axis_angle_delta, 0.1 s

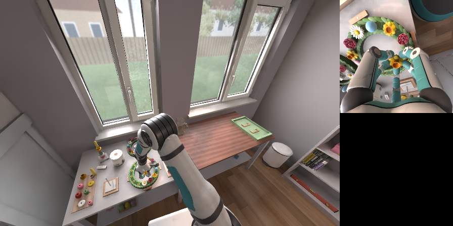R 498 226 104, 0 0 -100, -31 95 0, 30, tips 0 -22 146, 21 -6 146, 13 18 145, -14 20 146, -22 -8 145. Camera 27 165 964, 79 -22 -57, -26 -96 0

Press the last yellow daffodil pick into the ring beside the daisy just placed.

position: -1.7 4.3 -0.5; rotation: 0.17 0.25 0.95 1.1; gripper: 1.5; thumb: 0.0 2.3 -1.4; index: -3.1 0.8 -2.1; middle: -1.7 -2.4 -1.8; ring: 1.8 -2.6 -2.1; little: 2.9 1.0 -1.9
